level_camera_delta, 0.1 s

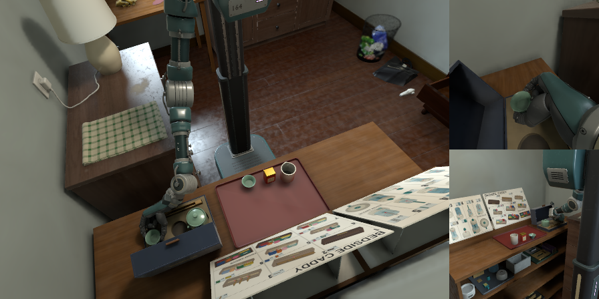R -354 857 256, -13 66 -74, -98 0 17, 33, tips 15 13 124, 15 78 126, 7 43 69, -10 41 61, -21 40 55. Base. Camera 902, -9 81 58, 99 11 0

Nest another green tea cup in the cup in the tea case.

R500497500500500500504t500497500i500503500m500500501r500500501l500500500 B500500500
